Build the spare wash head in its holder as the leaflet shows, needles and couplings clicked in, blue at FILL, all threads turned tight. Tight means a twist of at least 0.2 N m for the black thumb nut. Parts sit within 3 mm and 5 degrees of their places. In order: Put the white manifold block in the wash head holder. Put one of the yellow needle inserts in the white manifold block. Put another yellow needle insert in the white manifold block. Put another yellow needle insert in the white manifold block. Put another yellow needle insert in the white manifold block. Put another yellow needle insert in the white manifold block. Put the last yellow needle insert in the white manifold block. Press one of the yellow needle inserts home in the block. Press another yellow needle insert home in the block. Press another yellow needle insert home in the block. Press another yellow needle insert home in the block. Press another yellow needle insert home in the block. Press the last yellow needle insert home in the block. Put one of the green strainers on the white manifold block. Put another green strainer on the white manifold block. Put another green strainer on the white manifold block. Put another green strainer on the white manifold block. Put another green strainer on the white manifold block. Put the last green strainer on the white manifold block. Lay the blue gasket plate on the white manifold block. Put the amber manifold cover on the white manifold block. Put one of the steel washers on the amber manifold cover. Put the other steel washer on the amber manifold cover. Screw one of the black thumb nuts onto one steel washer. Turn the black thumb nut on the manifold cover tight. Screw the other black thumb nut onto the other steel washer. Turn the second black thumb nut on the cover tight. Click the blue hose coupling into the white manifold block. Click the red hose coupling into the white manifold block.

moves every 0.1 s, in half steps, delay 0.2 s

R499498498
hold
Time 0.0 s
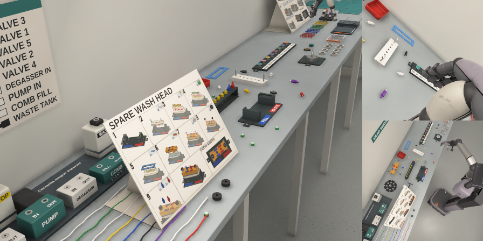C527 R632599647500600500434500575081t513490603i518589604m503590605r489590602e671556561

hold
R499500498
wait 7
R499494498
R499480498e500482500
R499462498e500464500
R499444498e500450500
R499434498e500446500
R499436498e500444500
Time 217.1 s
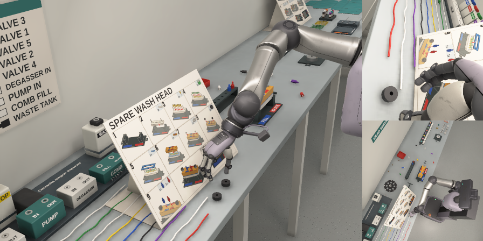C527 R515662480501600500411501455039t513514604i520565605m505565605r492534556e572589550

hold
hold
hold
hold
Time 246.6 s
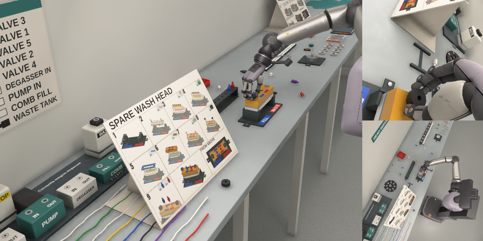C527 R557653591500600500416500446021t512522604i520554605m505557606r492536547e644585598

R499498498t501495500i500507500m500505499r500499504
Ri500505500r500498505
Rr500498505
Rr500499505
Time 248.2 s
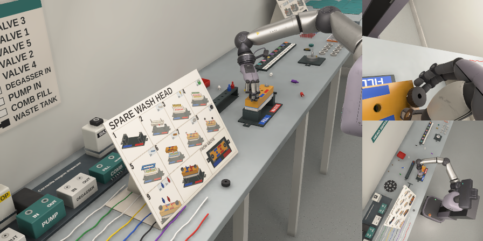C527 R557654592499600501529501404034t513517604i520563605m505563605r492533555e613590595

R499496496500360500500
R499496496500360500500e459470467
R499498496502360499500
R500498496502360499500
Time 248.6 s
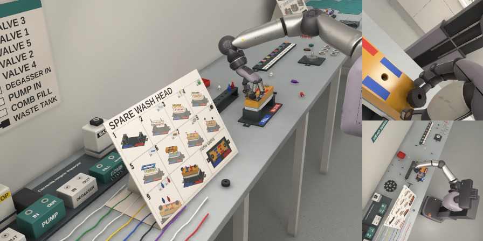C527 R556654592499600500588501453034t513517604i520563605m505563605r492533555e603588589

R500498496502360499500
R500496496499358498500
R500496496499358498500
R500498496500360500500
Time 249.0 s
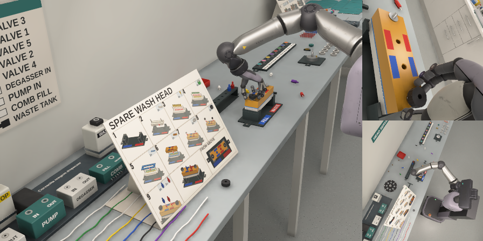C527 R556654592499600500595501530034t513517604i520563605m505563605r492533555e603582587

R500498496502360499500
R500498496502360499500
R502498495502360499500
R502498495500360500500
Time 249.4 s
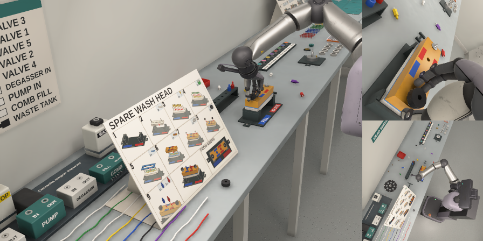C527 R556654592500600500554500584034t513517604i520563605m505563605r492533555e609578589

R502498495500360500500
R502498495500360500500
R502498495502360499500
R500498496503360501500
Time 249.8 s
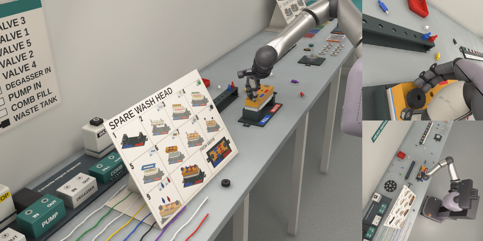C527 R557654592500600499469501595034t513516604i520563605m505563605r492533555e630577595

R500498496501366502500e599546512
R501498497501386502500
R500496500501410504500
R498496501501444504500
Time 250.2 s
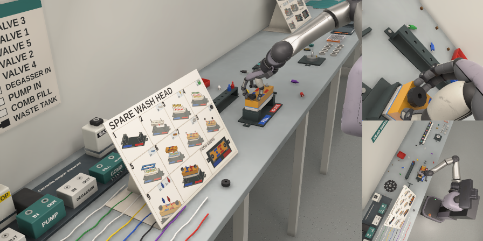C527 R557654591502600499412502547034t513516604i520563605m505563605r492533555e647583597

hold
hold
hold
hold
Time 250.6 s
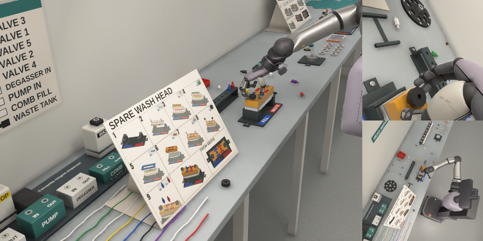C527 R557653591500600500402500518034t513517604i520563605m505563605r492533555e650584597

Rt500501500i500499500m500499500
Rt500505500i500495500m500495500
hold
Rt500504500i500494500m500495500
Rt500504500i500494500m500495500
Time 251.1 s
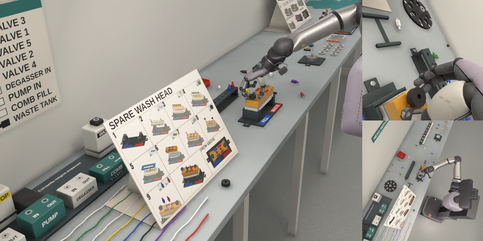C527 R557654591500600500401500517029t513519604i520560605m505560605r492533555e650584597

Rm500495500
Rt500504500i500499500m500501500
Rt500503499i499497499m500498499
Rt501509497i499494498m500495498r500501498
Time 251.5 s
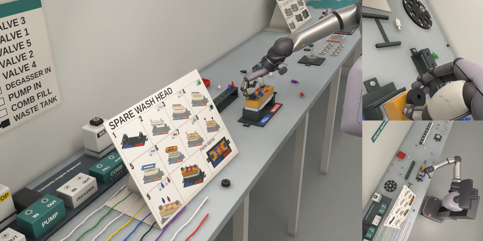C527 R557653591500600500401500517021t513523605i520555606m505557605r492533555e650584597

Rt501513496i498492497m500492497r500500497
Rt501510497i499493498m500494498
R499498498500512500500m500494498r500500498
R499498498500534500500r500500498
R499498498502568499500r500500498e475492501
R499498498502600499500t500510498r500500498
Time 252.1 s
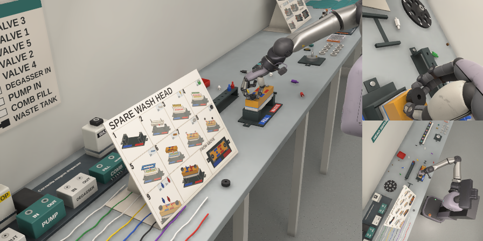C527 R557654591500600499403500523018t513524604i520554605m506555605r492534552e649584597

R497498499500624500500
R497498499501636502500t501512497i499493498m499493498r500500498
R497498499503640503500t501514496i498492498r500501498e377464478
R497498499503642503500t502515495m499492497
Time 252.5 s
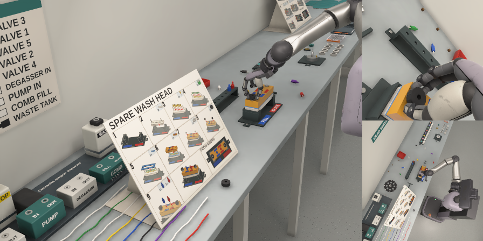C527 R557654591501600499434502575018t513524604i521554605m506555605r492534550e638579596

R497498499503642501500r500501499
R497498499503642501500t502516495r500501499
R499498498502642499500i499493498
R499498498502640499500
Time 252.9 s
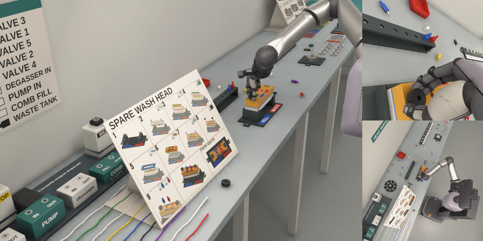C527 R556654592500600499507501600018t513523604i520553605m505554605r492535548e618576592

R499498498500640500500
R499498498500640500500
R501498497500640500500
R501498497500640500500
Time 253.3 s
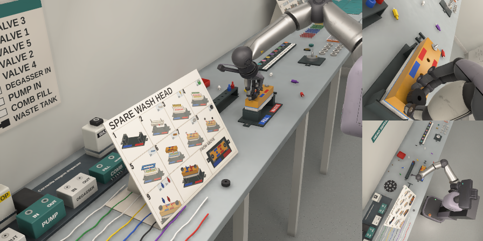C527 R556654592500600500576500565018t512524604i520553605m505554605r492536547e606579587

R501498497500640500500
R501498497500640500500
R499498498500640500500
R499498498499640498500
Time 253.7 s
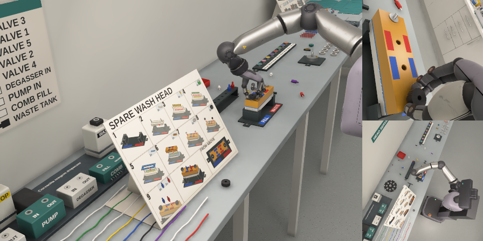C527 R557654592499600500600501501018t512524604i520553605m505555605r492536547e602584587

R499498498499640498500
R501498497500640500500
R501498497500640500500
R501498497500642500500e596502542
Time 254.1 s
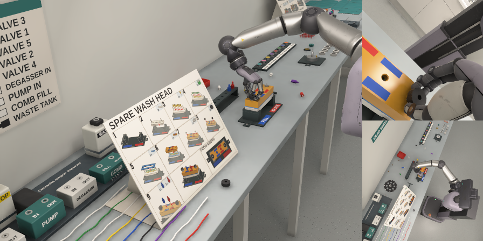C527 R557654592500600500564500423018t512524604i520554605m505555605r492536547e607588592

R499498498500642500500
R499498498498642501500
R499498498498640501500
R501498497499640503500
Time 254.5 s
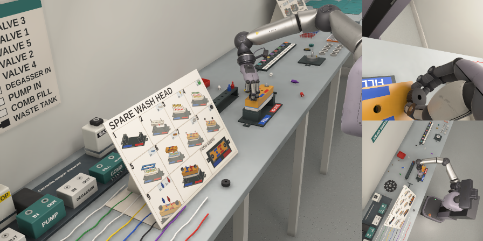C527 R557654592500600501490501400018t512525604i520554605m505555605r492536547e623587597

R499498496499628503500
R499498496499606503500t501513496i499491497
R499498496499574503500t500506499i499496499m500496499
Rt500499500i499500500m500501500
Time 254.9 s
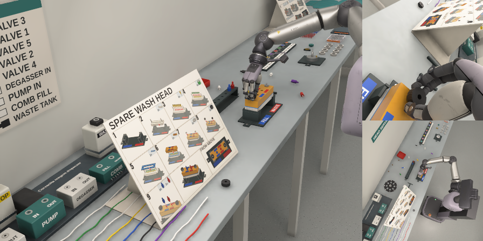C527 R557654592501600500427501432018t513525604i520554605m505556605r492536547e640585598

R499498498501518502500t500499500i500502500m500502500
Rt500498500i500503500m500503500
Rt500497500i500504500m500504500
Rt500494500i500507500m500505500r500499502
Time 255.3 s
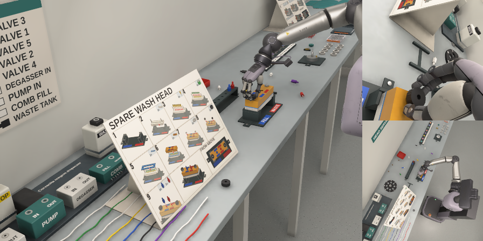C527 R557654592500600499415500447022t512522604i520556606m505558605r492536547e643583598

Rr500499504
Ri500503500r500499505
Rr500499505
Rr500499504
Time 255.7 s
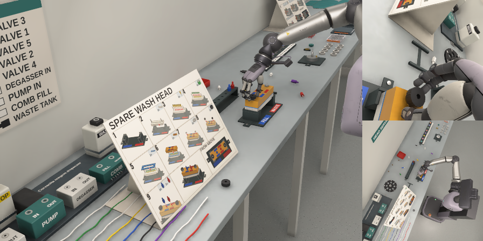C527 R557654592500600500415500447033t512517604i520563606m505562605r492534551e644583597

R499498498500486500500
R499500498502464499500r500500502
R499500498502430499500
R500500500502400499500
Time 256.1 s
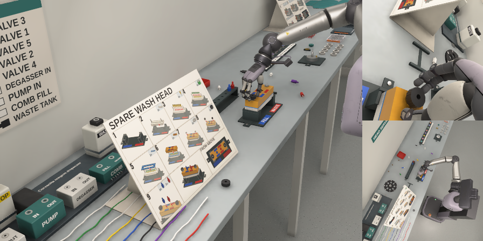C527 R557654592500600500419500441033t512517604i520562606m505563605r492534555e643584598

R499498498500376500500
R497498499498366501500
R497498497498360501500
R499498496498360501500
